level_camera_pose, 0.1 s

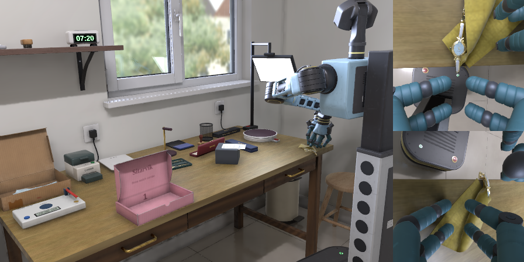R 620 561 1851, -32 82 -48, -61 -56 -56, 16, tips 19 -16 131, 19 16 131, -19 15 131, -19 -14 130. L 616 552 1750, -8 99 10, 78 0 63, 14, tips 19 15 108, 19 -15 108, -19 -15 108, -19 15 108. Base. Camera 584, -1 25 97, 100 3 0
R655640713468582452439444444016t500500500i500500500m500500500r500500500 L654638687492599510578500563014t500500500i500500500m500500500r500500500 B500500500

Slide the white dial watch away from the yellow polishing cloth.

R655641713469582452439444444016r500485504 L654642687480595526579500562012t500498499i500503498m500503498r500497498
